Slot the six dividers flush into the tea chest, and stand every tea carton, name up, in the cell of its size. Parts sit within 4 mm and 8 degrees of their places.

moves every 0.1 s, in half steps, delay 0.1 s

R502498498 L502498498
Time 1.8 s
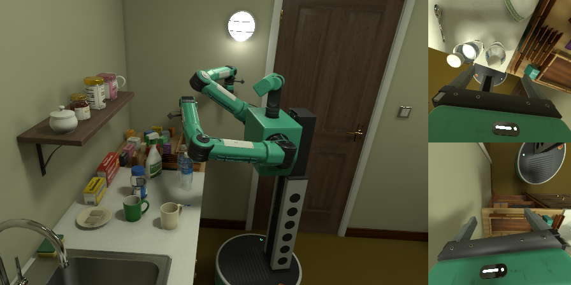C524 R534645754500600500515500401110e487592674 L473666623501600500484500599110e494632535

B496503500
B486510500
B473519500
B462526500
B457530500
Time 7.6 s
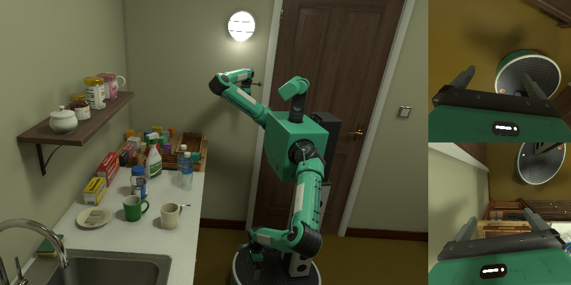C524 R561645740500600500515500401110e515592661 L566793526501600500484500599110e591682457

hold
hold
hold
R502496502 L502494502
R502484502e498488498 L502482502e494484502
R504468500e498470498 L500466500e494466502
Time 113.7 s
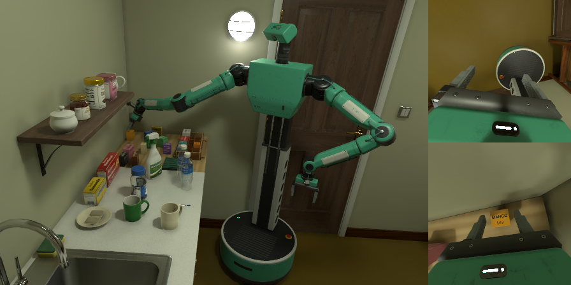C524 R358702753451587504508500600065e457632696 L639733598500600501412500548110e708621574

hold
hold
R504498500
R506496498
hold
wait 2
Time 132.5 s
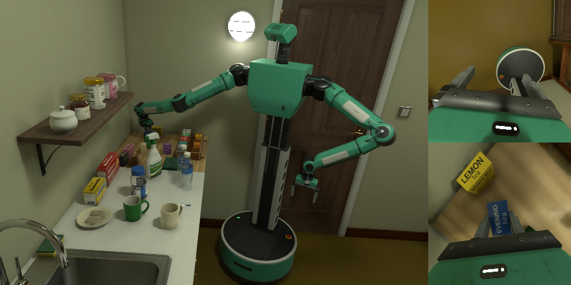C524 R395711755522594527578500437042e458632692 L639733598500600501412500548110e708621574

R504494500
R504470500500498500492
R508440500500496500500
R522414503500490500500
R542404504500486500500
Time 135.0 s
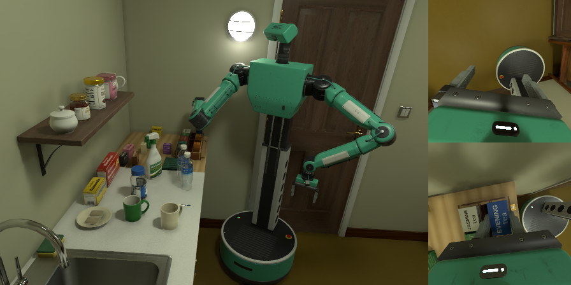C524 R485696761502594534600499497041e488642651 L639733598500600501412500548110e708621574

hold
hold
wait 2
R498500504
hold
hold
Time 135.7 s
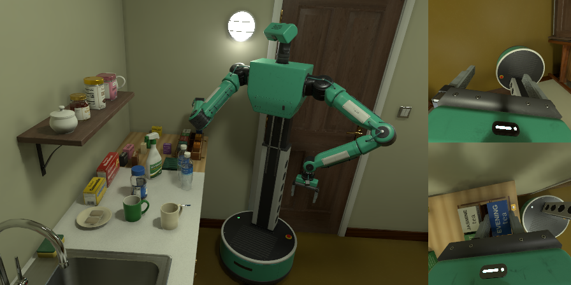C524 R485696761501594534600500497041e488642651 L639733598500600501413500548110e708621574

hold
R502502502
R502508502
R500518502
R500522502
R502514502
R502504502
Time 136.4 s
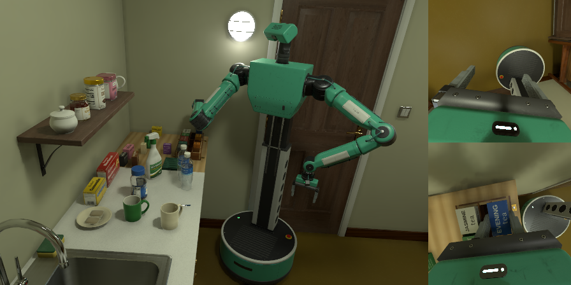C524 R485700761502594534600499497041e489643651 L639733598500600501413500548110e708621574

hold
hold
R500514502
R500528502
R500536502
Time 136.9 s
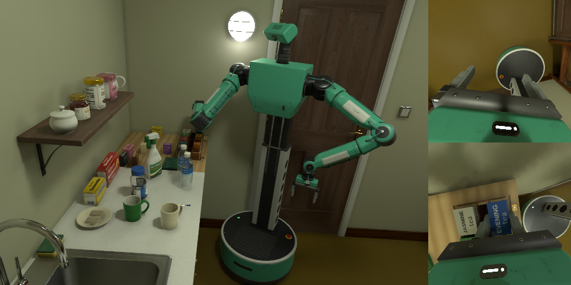C524 R485703761501594534600499497041e490645651 L639733598500600501413500548110e708621574

R502534502
R502526502
R500516502500500500510
R500508500500500500509
hold
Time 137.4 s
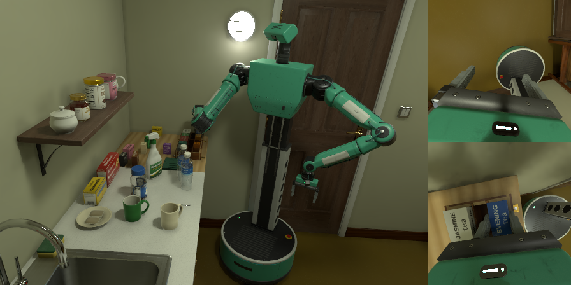C524 R485709761502594534600499497050e492647652 L639733598500600501413500548110e708621574

hold
R500494504
R500470502
R492446498
R463444476496500500500
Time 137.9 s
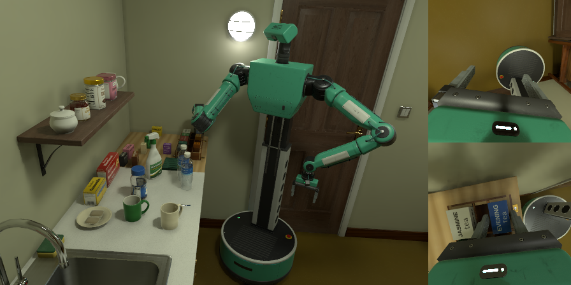C524 R484704761501594534600500497050e491644651 L639733598500600501413500548110e708621574

R432458455494500500500
R411476442492502502500
R405490437492502502509
R405496437492502500500
R405500435492502500500
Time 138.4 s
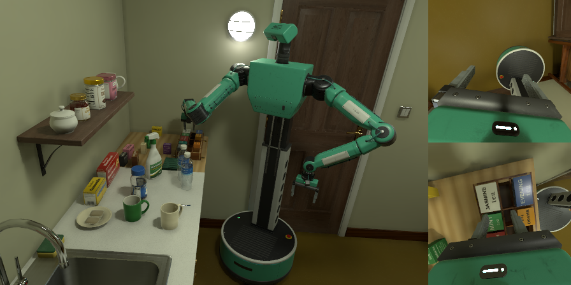C524 R462697746502596528600499496059e485628643 L639733598500600501413500548110e708621574

R403500435492502502500
R403500435490502502500
R405500435490502502500
R405500435490502502500
R405500435488502501500
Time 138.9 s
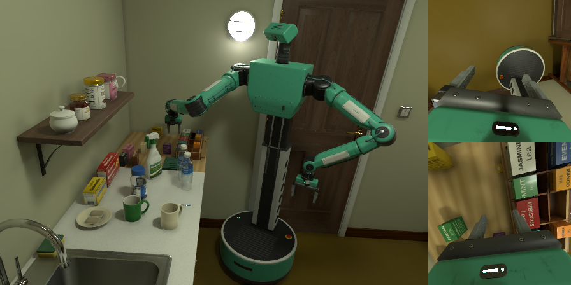C524 R437697728502598521600499494059e481618641 L639733598500600501413500548110e708621574

R405498435488504501500
R405498435490504502500
R405500435490502502500
R405498435490502504500
R405498435490502504500
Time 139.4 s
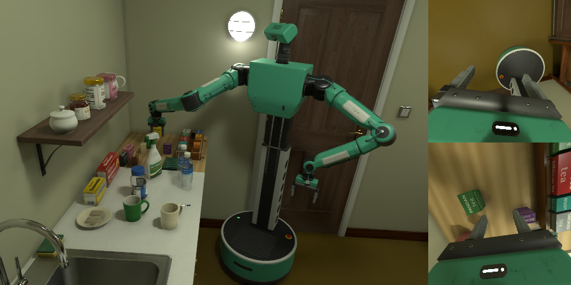C524 R411697711502599512600499491059e475613646 L639733598500600501413500548110e708621574

R405498435490502502500
R405498435490502502500
R405500435490502502500
R407504438490502502500
R415510444492502504500
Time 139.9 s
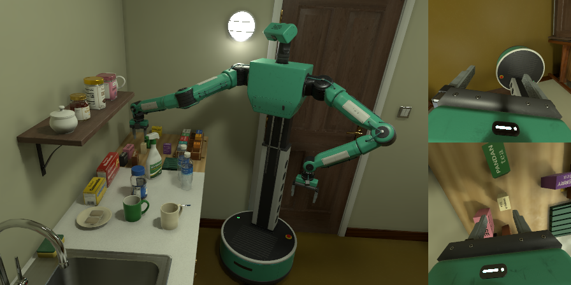C524 R386697694502600504599499489059e465612657 L639733598500600501413500548110e708621574

R426514452494502504500
R450520466
R473522481496500502500
R490516494
hold
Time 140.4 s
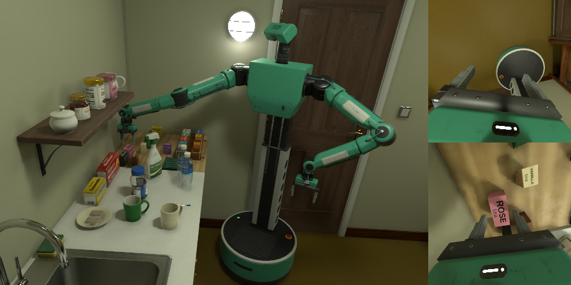C524 R374703686501600501599500488059e460616669 L639733598500600501413500548110e708621574

hold
hold
hold
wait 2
R504496500
hold
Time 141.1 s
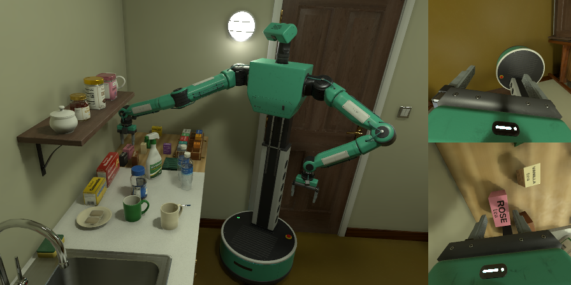C524 R374703685500600501599500488059e460616669 L639733598500600501413500548110e708621574

hold
hold
R504508502
R504520502
R504530504
R504532504
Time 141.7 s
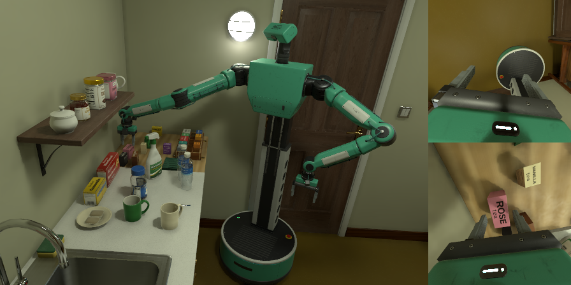C524 R374706685500600501599500488059e460619670 L639733598500600501413500548110e708621574

R502526500
R502516500
hold
hold
R504496500500500500476
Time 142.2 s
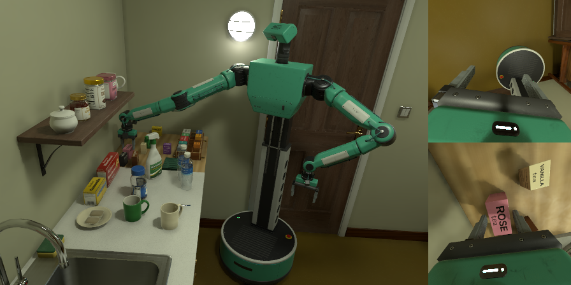C524 R374711686500600501599500488059e460621673 L639733598500600501412500548110e708621574

hold
hold
R502498502
R502494502
R504470502500500500492
R508440504
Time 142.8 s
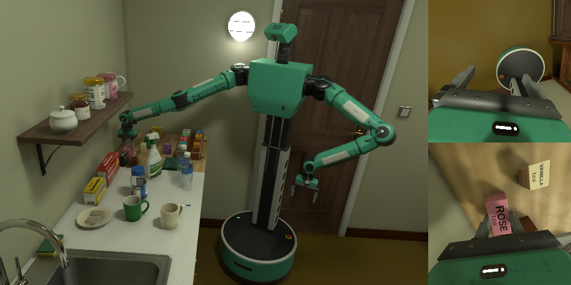C524 R374710686500600501599500488041e460620672 L639733598500600501413500548110e708621574

R524412507
R541402514500498500500
R567412521
R589434532500498500500
R602460537
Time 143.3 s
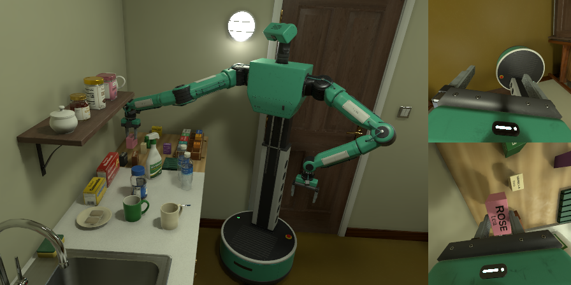C524 R384689689500600500599500489041e467605652 L639733598501600501412500548110e708621574

R608478541502496498500
R610490541e544496450
R610494541e542498456
R612496541500498498500
R612496541500496498500
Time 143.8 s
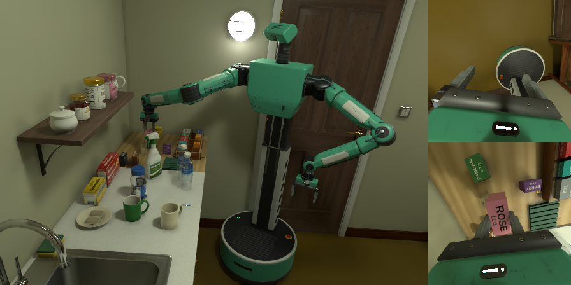C524 R412685699499600500600501491041e478601639 L639733598500600501413500548110e708621574

R612496543500496498500
R610496543
R610496543500498500500
R612498541500496498500
R610496541
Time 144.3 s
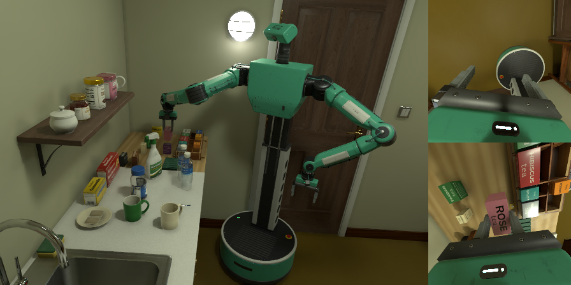C524 R441684709499600500600501494041e485601633 L639733598500600501413500548110e708621574

R610496543500498498500
R610496543500498500500
R610498543
R608504541500498498500
R602514539500498498500
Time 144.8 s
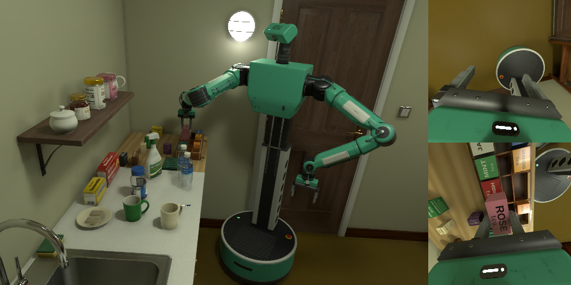C524 R470683720499600499600501496041e486606633 L639733598500600501412500548110e708621574

R577536530
R547554520500498500500
R522552509
R506540504
R500520502
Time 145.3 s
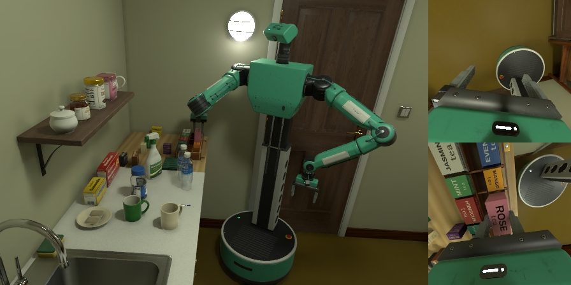C524 R484694725500600499600500498041e487618636 L639733598500600501412500548110e708621574

R500506502
hold
hold
R500502502
R500508502
R500516502
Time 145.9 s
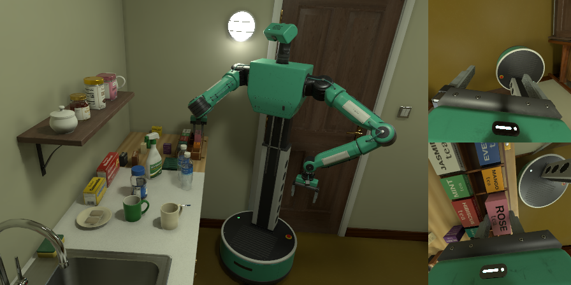C524 R484697725500600499600500498041e487619637 L639733598500600501413500548110e708621574

R502520502
R502514502
hold
R500500502
hold
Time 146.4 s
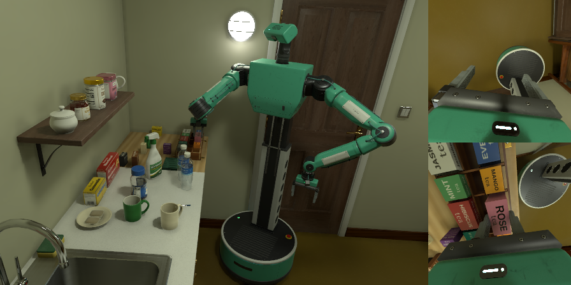C524 R484700725500600499600500498041e488621637 L639733598500600501412500548110e708621574

hold
hold
R500500504
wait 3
R500514502
R500528502
